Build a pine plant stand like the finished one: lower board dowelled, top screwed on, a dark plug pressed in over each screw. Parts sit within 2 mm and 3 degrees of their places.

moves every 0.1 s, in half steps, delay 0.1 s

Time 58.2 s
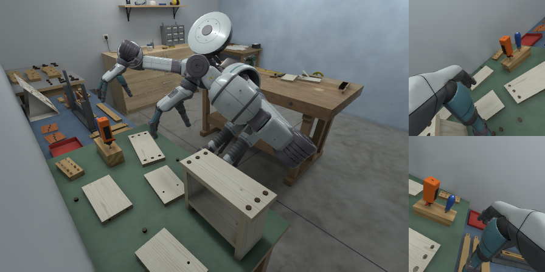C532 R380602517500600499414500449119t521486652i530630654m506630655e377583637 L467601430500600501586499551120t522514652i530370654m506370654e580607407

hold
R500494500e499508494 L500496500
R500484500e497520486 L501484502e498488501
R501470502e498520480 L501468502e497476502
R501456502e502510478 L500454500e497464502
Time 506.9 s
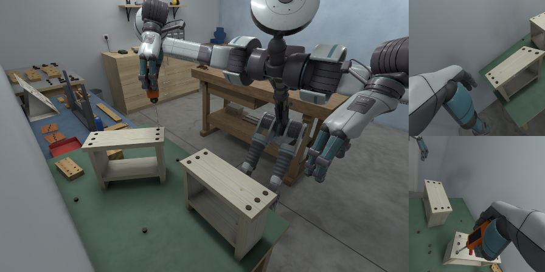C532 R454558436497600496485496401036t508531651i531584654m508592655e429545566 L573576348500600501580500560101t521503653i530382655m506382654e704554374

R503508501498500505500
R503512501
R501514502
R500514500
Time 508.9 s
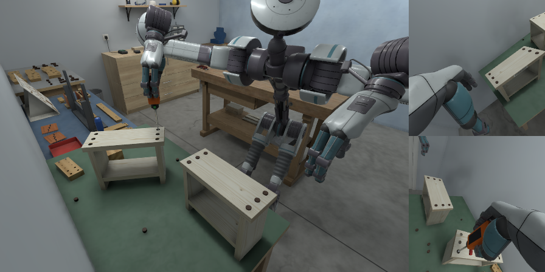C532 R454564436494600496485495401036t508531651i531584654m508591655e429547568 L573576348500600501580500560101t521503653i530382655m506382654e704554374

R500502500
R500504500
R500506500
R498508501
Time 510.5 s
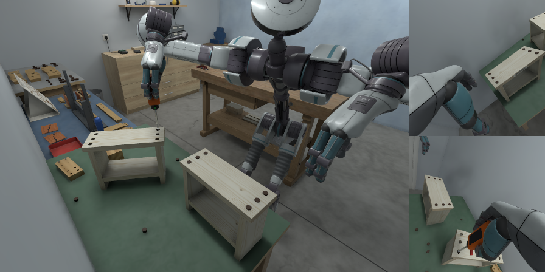C532 R454565436494600495485494401035t506532651i531583653m508592655e430547569 L573576348500600501580500560101t521503653i530382655m506382654e704554374

R497514499
hold
R498514501
R498514501
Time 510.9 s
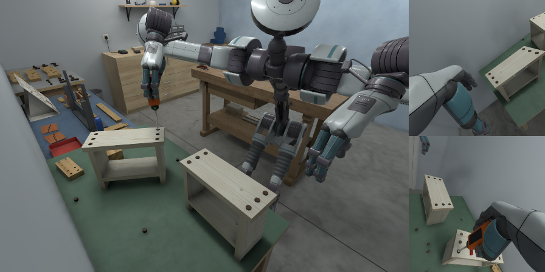C532 R454565436494600495485494401035t506532651i531583653m508592655e430547569 L573576348500600501580500560101t521503653i530382655m506382654e704554374

Rt509520496m499488497
R497516499
hold
hold
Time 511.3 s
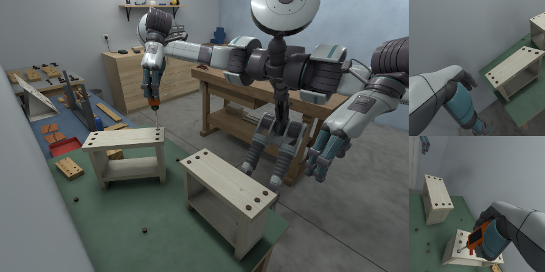C532 R454566436494600495486494401035t506532651i531583653m508592655e430547569 L573576348500600501580500560101t521503653i530382655m506382654e704554374

hold
hold
hold
hold
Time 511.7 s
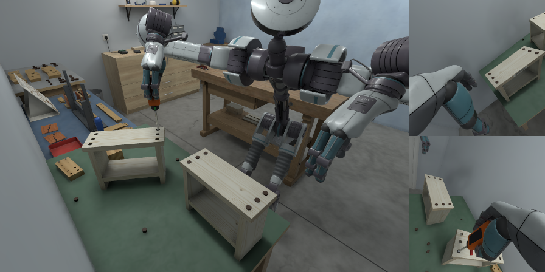C532 R454566436494600495486494401035t506532651i531583653m508592655e430547569 L573576348500600501580500560101t521503653i530382655m506382654e704554374

hold
Rt510520496
hold
hold
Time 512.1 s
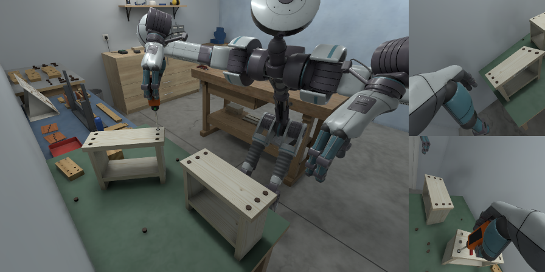C532 R454566436494600495486494401035t507531651i531583653m508592655e430547569 L573576348500600501580500560101t521503653i530382655m506382654e704554374

hold
hold
hold
R498514501
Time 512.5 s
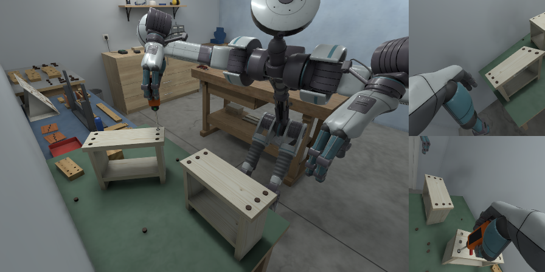C532 R454566436494600495486494401035t507531651i531583653m508592655e430547569 L573576348500600501580500560101t521503653i530382655m506382654e704554374

hold
R497514499
R497516499
R497518499
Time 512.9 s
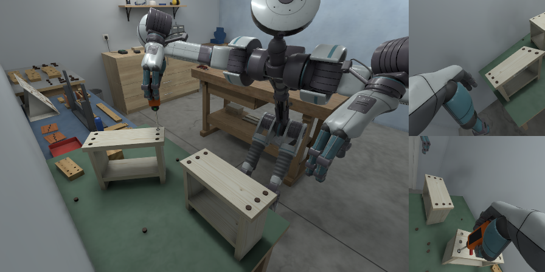C532 R454566436494600495486494401035t507531651i531583653m508591655e430547569 L573576348500600501580500560101t521503653i530382655m506382654e704554374

hold
hold
R497518499
hold
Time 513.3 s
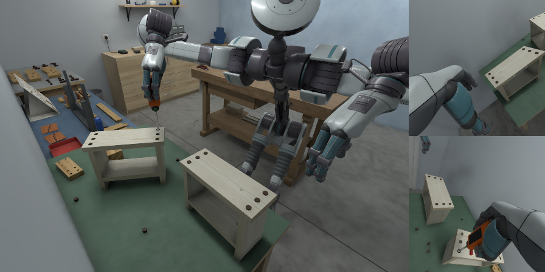C532 R454566436494600495486494401035t507531651i531583653m508591655e430547569 L573576349500600501580500560101t521503653i530382655m506382654e704554374

R497518499
hold
R496518500
hold
